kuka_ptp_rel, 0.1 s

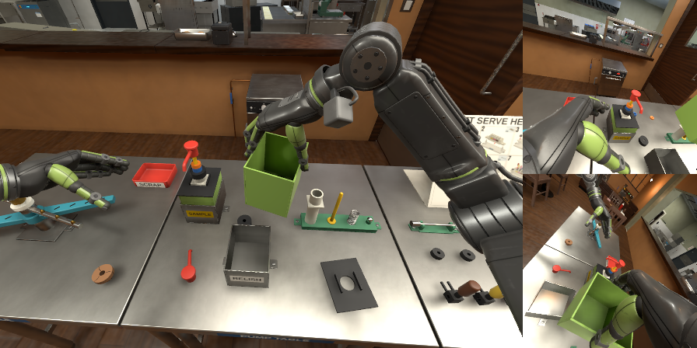R joints 80 14 -49 97 82 -89 -4, 439 52 1167, 7 3 -100, 18 98 5, 96, tips 15 -11 123, 21 103 125, 4 97 125, -13 97 122, -27 96 106. L joints 90 116 -88 125 117 -37 33, 363 374 1115, 25 -73 -64, -94 -33 0, 96, tips 15 12 123, 21 -106 124, 4 -106 125, -13 -107 122, -28 -104 102. Torso joints 461. Base. Head 11 43. Camera 104 18 1435, 72 13 -68, 18 -98 0

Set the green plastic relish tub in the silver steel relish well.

R: PTP_REL {A1 -2.06, A2 -0.81, A3 -1.19, A4 2.58, A5 -0.36, A6 1.13, A7 -1.02}
R: GRIP(81.3)
